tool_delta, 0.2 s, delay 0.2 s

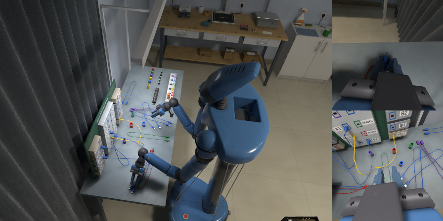R -41 1436 1374, -70 71 9, 13 0 99, 26. L -154 1616 865, -26 70 -66, -93 -1 36, 26. Base. Camera 1686, 3 71 70, 100 -5 0

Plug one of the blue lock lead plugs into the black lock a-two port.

R500500500 L513498520499500501495 B500500500
